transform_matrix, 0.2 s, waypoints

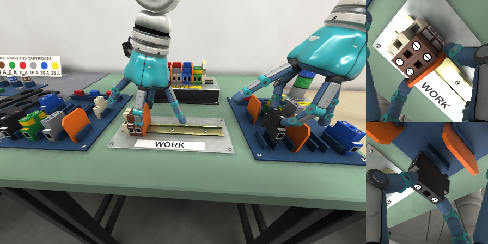R 392 -138 78, 0 25 -97, -100 -5 -1, 33, tips 0 -22 121, 87 0 116, 0 25 122, -87 0 116. L 405 128 47, -1 24 -97, 100 6 0, 51, tips 0 32 122, 76 0 122, 0 -33 122, -85 0 118. Base. Head 7 36. Camera 163 11 206, 80 10 -59, 13 -99 0
right matrix: 0.056 -0.998 -0.002 0.392 -0.968 -0.055 0.246 -0.138 -0.246 -0.012 -0.969 0.078; gripper: 0.033; thumb: 0.000 -0.022 0.121; index: 0.087 0.000 0.116; middle: 0.000 0.025 0.122; ring: -0.087 0.000 0.116
left matrix: -0.062 0.998 -0.014 0.405 0.970 0.064 0.236 0.128 0.236 0.001 -0.972 0.047; gripper: 0.051; thumb: 0.000 0.032 0.122; index: 0.076 0.000 0.122; middle: 0.000 -0.033 0.122; ring: -0.085 0.000 0.118
base: 0.000 0.000 0.000
head: 0.130 0.628

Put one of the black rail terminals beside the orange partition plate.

right matrix: 0.057 -0.998 -0.003 0.392 -0.968 -0.056 0.246 -0.138 -0.246 -0.011 -0.969 0.103; gripper: 0.012; thumb: 0.000 0.010 0.099; index: 0.083 0.000 0.118; middle: 0.000 -0.020 0.084; ring: -0.081 0.000 0.120
left matrix: -0.063 0.998 -0.014 0.405 0.970 0.064 0.236 0.128 0.236 0.002 -0.972 0.052; gripper: 0.036; thumb: 0.000 0.000 0.107; index: 0.077 0.000 0.121; middle: 0.000 0.011 0.097; ring: -0.086 0.000 0.117
